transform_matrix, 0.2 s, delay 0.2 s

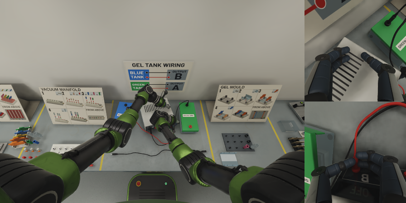R 485 -142 876, 0 -21 -98, -34 92 -20, 1, tips 0 -8 126, 12 9 130, -12 11 131. L 638 -97 965, 40 -40 -82, -73 -69 -2, 26, tips 0 23 145, 12 -21 147, -12 -20 146. Base. Head 0 57. Camera 99 1 1829, 54 0 -84, 0 -100 0
right matrix: -0.942 -0.337 0.003 0.485 -0.330 0.920 -0.211 -0.142 0.068 -0.199 -0.978 0.876; gripper: 0.001; thumb: 0.000 -0.008 0.126; index: 0.012 0.009 0.130; middle: -0.012 0.011 0.131
left matrix: 0.558 -0.726 0.402 0.638 -0.604 -0.687 -0.403 -0.097 0.569 -0.018 -0.822 0.965; gripper: 0.026; thumb: 0.000 0.023 0.145; index: 0.012 -0.021 0.147; middle: -0.012 -0.020 0.146
base: 0.000 0.000 0.000
head: 0.000 1.000

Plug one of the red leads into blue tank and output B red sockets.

right matrix: -0.941 -0.338 0.004 0.487 -0.331 0.920 -0.210 -0.142 0.068 -0.199 -0.978 0.875; gripper: 0.018; thumb: 0.000 -0.020 0.129; index: 0.012 0.019 0.130; middle: -0.012 0.019 0.130
left matrix: 0.566 -0.727 0.387 0.636 -0.602 -0.686 -0.409 -0.096 0.563 -0.001 -0.826 0.955; gripper: 0.033; thumb: 0.000 0.022 0.145; middle: -0.012 -0.035 0.150
base: 0.000 0.000 -0.001
head: 0.001 1.001
